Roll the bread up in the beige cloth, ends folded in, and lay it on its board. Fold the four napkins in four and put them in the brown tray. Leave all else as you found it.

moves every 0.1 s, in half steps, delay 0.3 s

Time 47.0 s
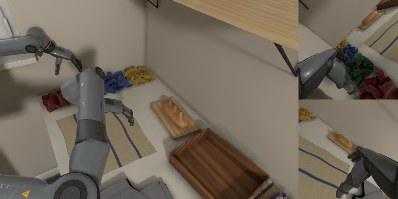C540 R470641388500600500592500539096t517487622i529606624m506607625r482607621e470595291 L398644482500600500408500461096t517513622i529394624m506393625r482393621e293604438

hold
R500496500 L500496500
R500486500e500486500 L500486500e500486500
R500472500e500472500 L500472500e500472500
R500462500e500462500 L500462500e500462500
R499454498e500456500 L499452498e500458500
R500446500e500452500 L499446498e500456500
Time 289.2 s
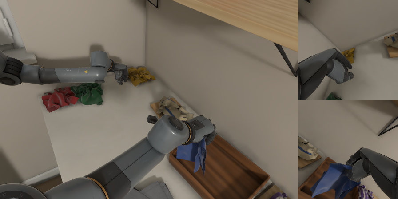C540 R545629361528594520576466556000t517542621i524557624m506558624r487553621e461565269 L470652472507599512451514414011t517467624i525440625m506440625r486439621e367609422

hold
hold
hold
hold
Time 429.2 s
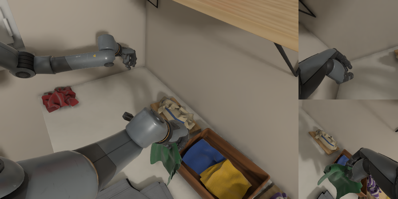C540 R522632354506600505575492565000t517541622i524556624m506558625r487552621e464543265 L480637487512598518446521419011t517467624i525440625m506440624r486439621e375608433

R502498499500502500500
hold
R498500501
hold
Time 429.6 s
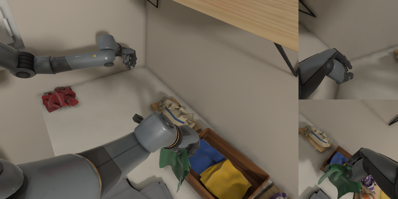C540 R528632349506600505581492559000t517541622i524556624m506558625r487552621e464543265 L480637487512598518446521419011t517467624i525440625m506440624r486439621e376608433

hold
hold
hold
hold
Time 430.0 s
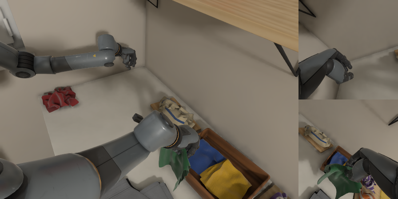C540 R528632350507600505581492558000t517541622i524556624m506558625r487552621e464543265 L480637487512598518446521418011t517467624i525440625m506440624r486439621e375608433

hold
hold
hold
hold
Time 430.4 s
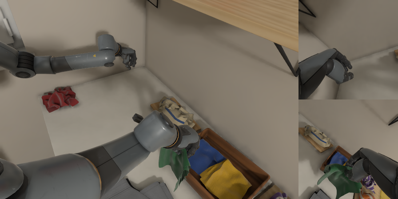C540 R528632350507600504581492558000t517541622i524556624m506558625r487552621e464543265 L480637487512598518446521418011t517467624i525440625m506440624r486439621e375608433

hold
hold
hold
hold
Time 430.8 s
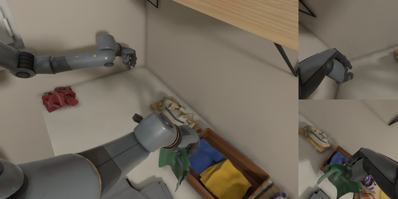C540 R528632350507600505581492558000t517541622i524556624m506558625r487552621e464543265 L480637487512598518446521418011t517467624i525440625m506440624r486439621e375608433

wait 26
R500498500e500496500 L500498500e499502506
Re500498500 Le499506508
Re499502498 Le501512504
Re498504497 Le502516503
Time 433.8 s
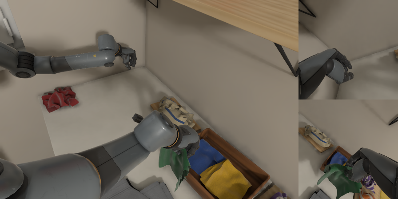C540 R528632350507600504581492558000t517541622i524556624m506558625r487552621e464543265 L480637487511598518446521418011t517467624i525440625m506440624r486439621e375608433

Re498504497 Le504518505
R500498500e496506498 Le504520505
Re495508496 Le505524506
Re494508495 Le505526506
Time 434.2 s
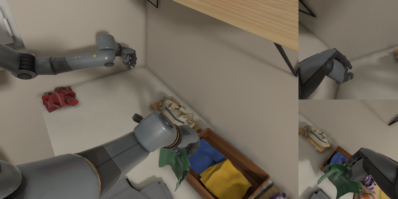C540 R528632350507600504581492558000t517541622i524556624m506558625r487552621e464543265 L480637487512598518446521418011t517467624i525440625m506440624r486439621e376610434

R500498500e494510495 Le508528507
Re492512496 Le508530507
Re492514496 L499498498e508532507
Re491514494 Le509530508
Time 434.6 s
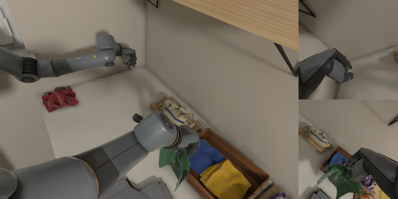C540 R528632350507600505581492558000t517541622i524556624m506558625r487552621e463545264 L480637487512598518446521418011t517467624i525440625m506440624r486439621e376616435

Re492514496 L500498500e510530507
Re491514494 Le510530507
Re491516494 Le510530507
Re491518494 Le510530507
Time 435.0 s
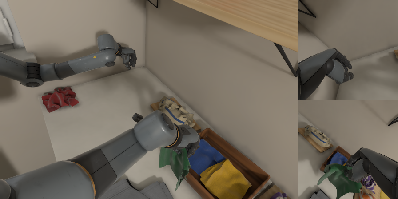C540 R528632350507600505581492558000t517541622i524556624m506558625r487552621e461548263 L480637487512598518446521418011t517467624i525440625m506440624r486439621e378622437

R498498501e489518496 Le512528509
Re489520496 Le512528509
Re489522496 Le513528507
Re489522496 Le515528506
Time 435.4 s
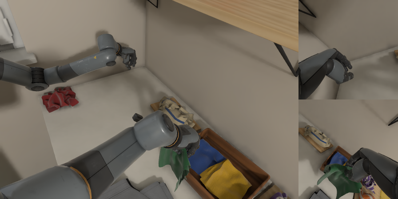C540 R528632350507600504581492558000t517541622i524556624m506558625r487552621e459553262 L480637487512598518446521418011t517467624i525440625m506440624r486439621e381631439

Re489524496 Le513528507
Re489524496 Le513528507
R500500500e492522496 Le512524506
Re493518498 L500500500e511518504
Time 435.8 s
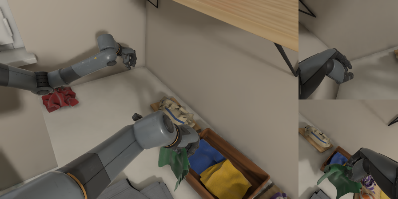C540 R528632350507600504581492558000t517541622i524556624m506558625r487552621e457557261 L480637487512598517446521418011t517467624i525440625m506440624r486439621e383635440

Re495514496 Le508514504
Re496512498 L499502498e505512504
Le504510502
R499502498
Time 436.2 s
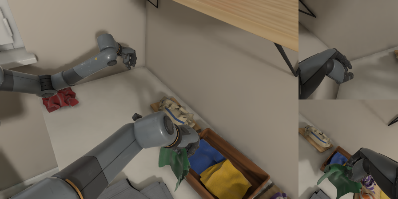C540 R528632350507600504581492558000t517541622i524556624m506558625r487552621e455562261 L480637487512598517446521418011t517467624i525440625m506440624r486439621e385641441

hold
hold
L500502500
hold
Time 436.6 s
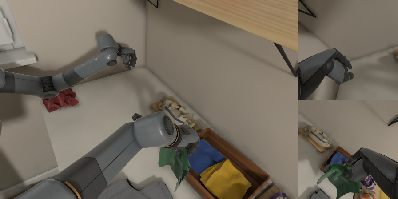C540 R528632350507600504581492558000t517541622i524556624m506558625r487552621e455564260 L480637487511598518446521418011t517467624i525440625m506440624r486439621e386643442

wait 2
R493510498501500502500
R489522496
R491530494
R495530496
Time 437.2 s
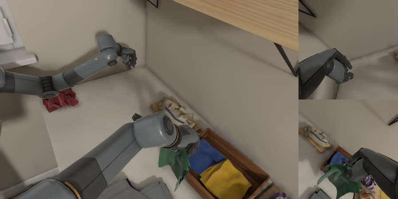C540 R528632350507600504581492558000t517541622i524556624m506558625r487552621e455564260 L480637487512598518446521418011t517467624i525440625m506440624r486439621e386642442

R498528501500498500500
R501528504
R508522507
R514518509
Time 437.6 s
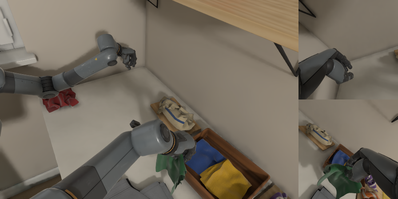C540 R526638349506600505581492558000t517541622i524556624m506558625r487552621e455566259 L480637487512598518446521418011t517467624i525440625m506440624r486439621e386643442

R519514515
R522510516
R523508517
R523506517
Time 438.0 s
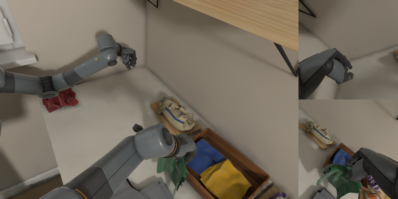C540 R529643350506600505580493559000t517541622i524556624m506558625r487552621e457568261 L480637487512598518446521418011t517467624i525440625m506440624r486439621e386643442

R525504519
R525506519
R525506519502500499500e510502530
R525508516
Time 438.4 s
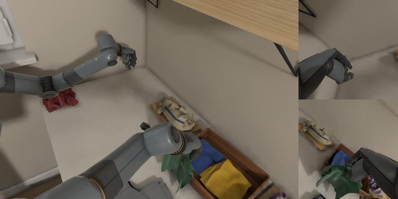C540 R534645355506600505580493559000t517541622i524556624m506558625r487552621e461570268 L480637487512598518446521418011t517467624i525440625m506440624r486439621e386643442

R525506516
R523508517502500496500
R523508517
R525508516
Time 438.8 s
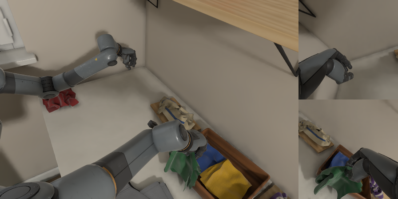C540 R539647358506600505580492559000t517541622i524556624m506558625r487552621e463571273 L480638487512598518446521418011t517467624i525440625m506440624r486439621e386643442

R526508518502500499500
R523508517
R513504510500502497500
hold
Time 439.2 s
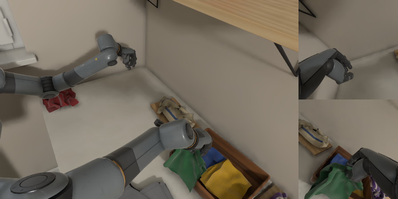C540 R545648362507600506580491559000t517541622i524556624m506558625r487552621e466573279 L480637487512598518446521418011t517467624i525440625m506440624r486439621e386643442

R499500498502500499500
hold
hold
hold
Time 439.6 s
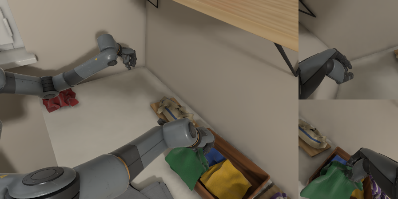C540 R547649364509599506581489558000t517541622i524556624m506558625r487552621e467575282 L480638487512598518446521418011t517467624i525440625m506440624r486439621e386643442

hold
hold
hold
hold
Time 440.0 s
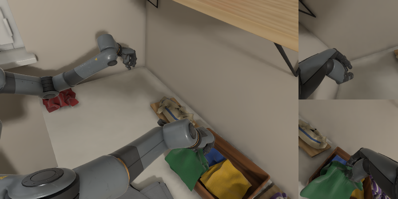C540 R547649364509599507580489558000t517541622i524556624m506558625r487552621e467575282 L480638487512598517446521418011t517467624i525440625m506440624r486439621e386643442

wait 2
R509504506
R519508508500500497500
R523512510502500496500
R524512509502500496500
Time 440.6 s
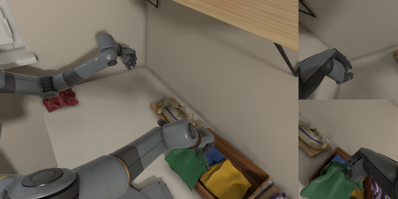C540 R547649364509599507580489558000t517541622i524556624m506558625r487552621e467575282 L480637487512598518446521418011t517467624i525440625m506440624r486439621e386643442

R523510510
R523510510502500496500
R523512510502500496500
R521512511502500496500
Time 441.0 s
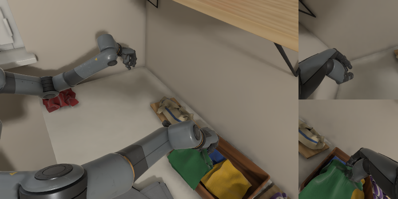C540 R553652367511599508580487558000t517541622i524556624m506558625r487552621e468579286 L480638487512598518446521418011t517467624i525440625m506440624r486439621e386643442

R520514510502500496500e503512523
R520516510502500496500
R520514510
R520516510503502498500
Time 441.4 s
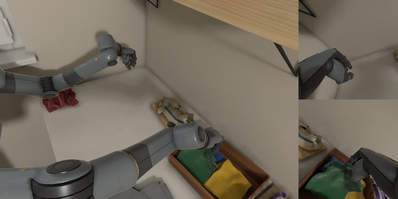C540 R557655369513599509580484558000t517541622i524556624m506558625r487552621e469582290 L480638487512598518446521418011t517467624i525440625m506440624r486439621e386643442

R518516511502500496500
R517518509502500496500
R517518509502500496500
R516520511502500496500
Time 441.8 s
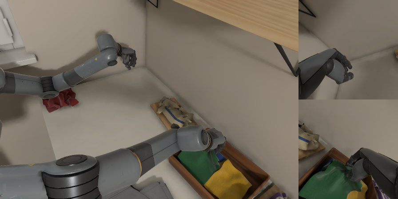C540 R562658371515598511580481558000t517541622i524556624m506558625r487552621e470587296 L480638487512598518446521418011t517467624i525440625m506440624r486439621e386643442

R514520509502500496500
R512524506503500498500
R510524507503500498500
R509526506502500496500
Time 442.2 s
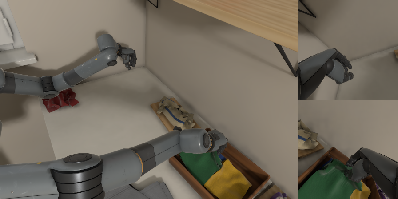C540 R565662374518598512579478558000t517541622i524556624m506558625r487552621e470592301 L480638487512598518446521418011t517467624i525440625m506440624r486439621e386643442

R508524504502500496500
R505524504502500496500
R504514502
hold
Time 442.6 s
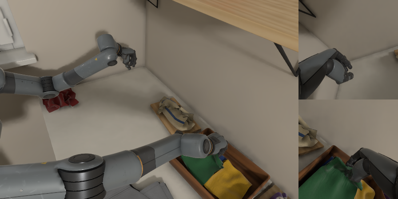C540 R568669375520597514578476557000t517541622i524556624m506558625r487552621e469600306 L480638487512598517446521418011t517467624i525440625m506440624r486439621e386643442

R500500500
hold
hold
hold
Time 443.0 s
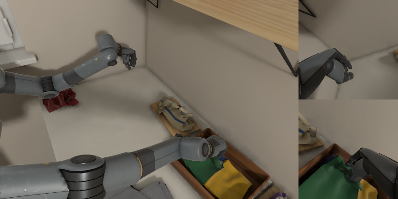C540 R568671375521597515578474557000t517541622i524556624m506558625r487552621e469602307 L480638487512598517446521418011t517467624i525440625m506440624r486439621e386643442

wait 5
R503500500502502499500
R505500504503502498500t501508497i500494497m500496498r500503500
R506500505504500495500t500494501i500505500m500504500r499507500
R508498507505500494500t500492502i500504501m500503500r499508500
R509500506507500490500t500485502i501510501m500508500r499507499
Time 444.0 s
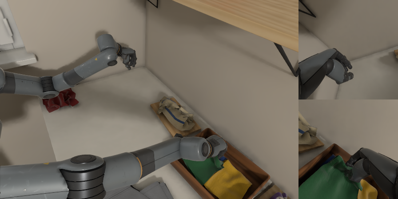C540 R569671376522596515578474557000t517541622i524556624m506558625r487552621e469602307 L480638487512598518446521418011t517467624i525440625m506440624r486439621e386643442

R509500506509500488500t500493501i500504500m500503500r500505500
R506500505509500488500t500492500i501507500m500506500r499509500
R506496505509500488500t500494500i501506500m500506500r499509501
R508494504509500488500m500505500
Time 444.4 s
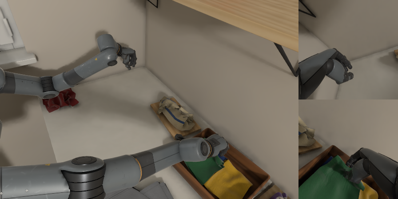C540 R570670377527595519577468555012t517533623i525562625m506562625r486560621e468605307 L480638487512598517446521418011t517467624i525440625m506440624r486439621e386643442

R508494504507500490500i500502500
R510490503506500491500
R508482504507500492500
R505468504
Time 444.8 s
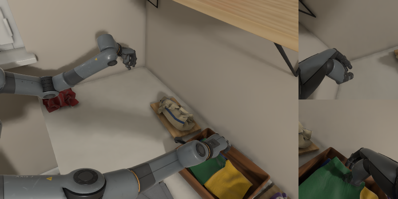C540 R572669379534591525573458553028t517525623i526569625m506569624r485570621e467614304 L480637487512598517446521418011t517467624i525440625m506440624r486439621e386643442

R500456500498500501500
R488444494493500508500
R476442485491500514500e522402453
R466442475489500518500e516376458
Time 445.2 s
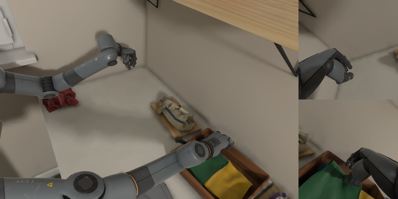C540 R574665380539588528571452551030t517524623i526570625m506570625r485570621e466617304 L480638487511598517446521418011t517467624i525440625m506440624r486439621e386643442

R460442468484500522500e503370470
R455448464483500523500e495386476
R451454469484500522500
R467472480489498516500
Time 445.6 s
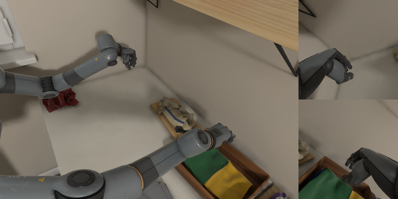C540 R569653377531592523575462554030t517524623i526570625m506570625r485570621e470598295 L480638487511598518446521418011t517467624i525440625m506440624r486439621e386643442

hold
hold
hold
hold
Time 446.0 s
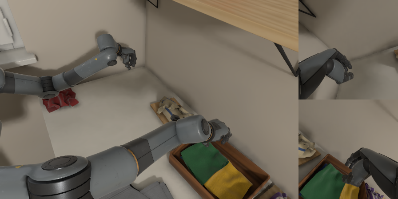C540 R561644370518598513579478557030t517524623i526570625m506570625r485570621e469579290 L480637487512598517446521418011t517467624i525440625m506440624r486439621e386643442

hold
R498498501
R498500501
hold
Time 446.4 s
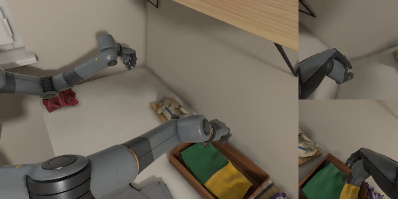C540 R561644370517598512579479558030t517524623i526570625m506570625r485570621e469579291 L480638487511598517446521418011t517467624i525440625m506440624r486439621e386643442

hold
hold
R477490493t500503500i500499500m500499500r500499500
R453484485498498501500t501508499i500496500m500498500r500497500
